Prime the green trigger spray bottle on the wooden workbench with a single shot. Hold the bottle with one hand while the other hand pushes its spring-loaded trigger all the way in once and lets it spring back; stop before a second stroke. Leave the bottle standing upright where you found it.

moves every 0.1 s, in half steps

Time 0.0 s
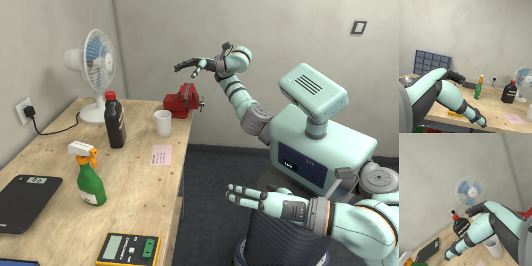C534 R488580468426528439436501577081t513490603i518589604m503590605e531608538 L527593341457541580590526535081t513510603i518411604m503411605e615638310

R502496502 L502498502
R502496500498500500500
R498492498492500500500
R489482494481500496500
R479474488466500493500
R470466484453500492500
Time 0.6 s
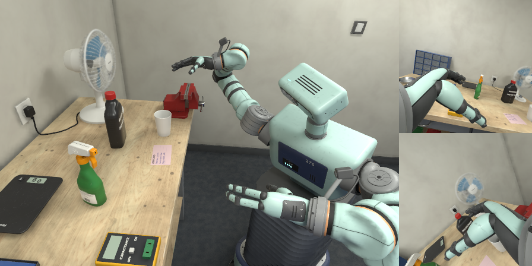C534 R485577466427521435437514576081t513490603i518589604m503590605e527608536 L527593341457541580590526535081t513510603i518411604m503411605e615638310

R461460480442500488500
R449456474431502484500
R438454471422506478500
R429458465416508471500
R421464456409512467500
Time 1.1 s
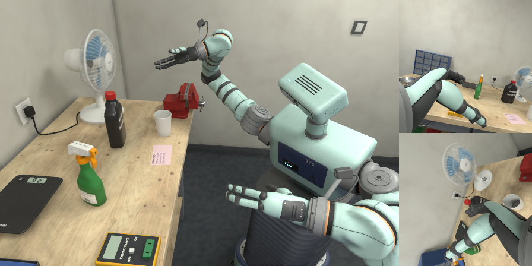C534 R469565458425490434448570549081t513490603i518589604m503590605e513605525 L527593341457541580590526535081t513510603i518411604m503411605e615638310

R415472449405518460500
R413484439404524454500
R410496428405530449500e442486412
R414510419406534445500e451482406
R423520411409540442500e458484401
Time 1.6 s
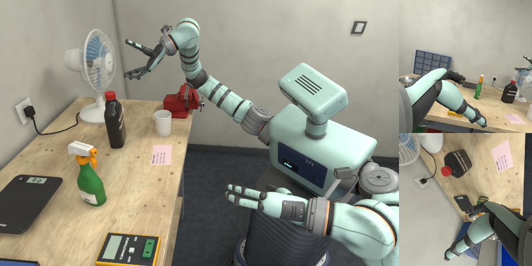C534 R443563441405485471493596475081t513490603i518589604m503590605e498600503 L527593341457541580590526535081t513510603i518411604m503411605e615638310

R432532404416544443500e465484397
R445540398420548444500e473488395
R456546395424550445500e480492392
R469550396431552448500e489492394
R480550400438552452500e496494397
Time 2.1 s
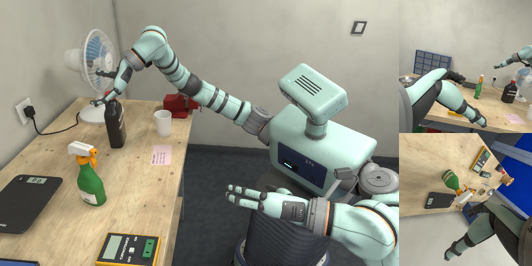C534 R427577415406533512507552415081t513490603i518589604m503590605e492596475 L527593341457541580590526535081t513510603i518411604m503411605e615638310

R490544408443552457500e503496403
R498542416449550462500e510496414
R502538424456546469500e516498423
R504532436462540476500e514502431 L502496502
R506526445467536481500e513504438
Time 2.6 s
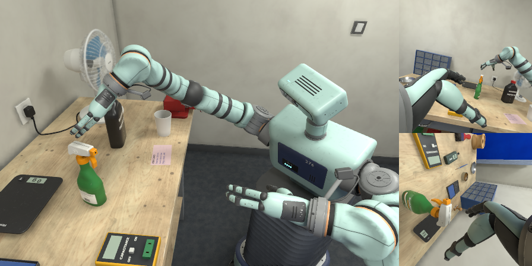C534 R427590393434571526475512404081t513490603i518589604m503590605e494595454 L527593341457541580590526535081t513510603i518411604m503411605e615638310

R507520457474530483500e515502448
R508514472481522488500
R506508482486514493500
R505504493
R502500500498502500500
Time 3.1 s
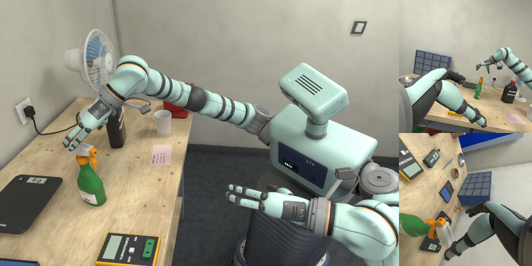C534 R428594384447581525458500409081t513490603i518589604m503590605e497595446 L527593341457541580590526535081t513510603i518411604m503411605e615638310

hold
R503496503500500500500
hold
R503502505t500501500i500499500
R495512507t500509503i500494502m500497501
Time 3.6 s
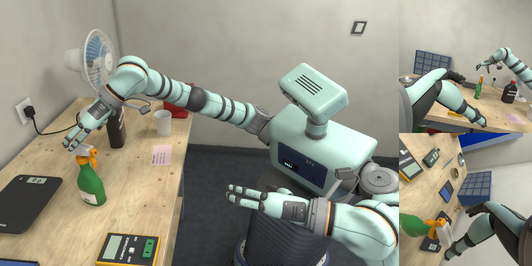C534 R428594384447581525458500409081t513490603i518589604m503590605e497595446 L527593341457541580590526535081t513510603i518411604m503411605e615638310

R484524512t500503501i500497501m500496500
R475540516t500503501i500497501m500495500
R473548518t500503500i500497500
R477540517t500503500i500498500m500496500
R483530514t500504500i500500499m500495500
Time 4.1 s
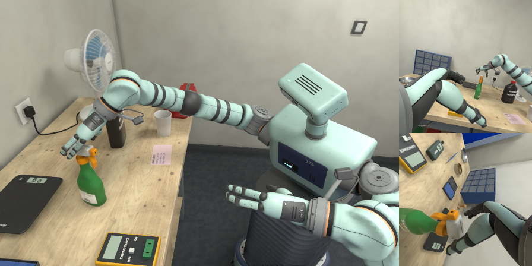C534 R421605388447581525458500409073t513497605i518581607m503584605e492602451 L527593341457541580590526535081t513510603i518411604m503411605e615638310

R487524513t500503500
R492518510m500496500
R497506505t500500499i500505499m500500499
Rt500505500i500503499m500498500
Rt500499500i500506498m500499500
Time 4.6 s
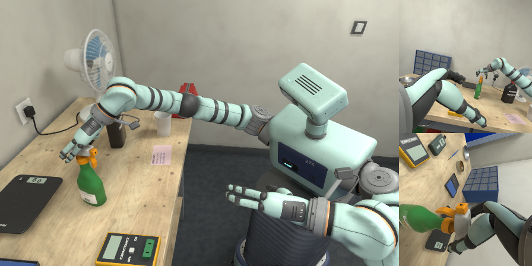C534 R418609389447581525458500409068t513500605i518582606m504580605e490604452 L527593341457541580590526535081t513510603i518411604m503411605e615638310

Rt500504500i500500499m500495500
Rt500504500i500498499m500495500
Rt500504500i500496500m500495500
Rt500504500i500496500m500495500
Rt500504500i500495500m500495500
